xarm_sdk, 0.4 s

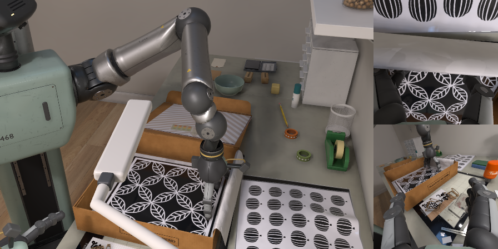R 556 -15 126, -5 97 -22, 99 3 -10, 126, tips 0 -75 145, 23 74 147, 0 74 147, -23 74 147. L 519 377 25, 5 4 -100, 69 -73 0, 101, tips 0 61 145, 23 -93 136, 0 -58 146, -23 -93 136. Camera 1146 -97 766, -72 44 -54, 52 85 1
right.set_servo_cartesian([556.0, -15.4, 125.6, -155.9, -75.8, 68.1])
right.set_gripper_position(850)
right.move_thumb(0.0, -75.3, 145.1)
right.move_index(23.0, 73.6, 146.7)
right.move_middle(0.0, 73.6, 146.7)
right.move_ring(-23.0, 73.6, 146.7)
left.set_servo_cartesian([518.8, 377.2, 24.8, 180.0, -3.6, 43.4])
left.set_gripper_position(682)
left.move_thumb(0.0, 60.6, 145.2)
left.move_index(23.0, -92.7, 136.5)
left.move_middle(0.0, -58.3, 146.1)
left.move_ring(-23.0, -92.7, 136.5)

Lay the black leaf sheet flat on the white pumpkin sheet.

right.set_servo_cartesian([556.4, -15.6, 125.2, -156.1, -75.8, 68.2])
left.set_servo_cartesian([518.9, 377.1, 21.2, 179.9, -3.4, 43.3])
left.set_gripper_position(119)
left.move_thumb(0.0, 24.1, 142.4)
left.move_index(23.0, -84.9, 141.2)
left.move_middle(0.0, -7.2, 138.2)
left.move_ring(-23.0, -84.9, 141.2)
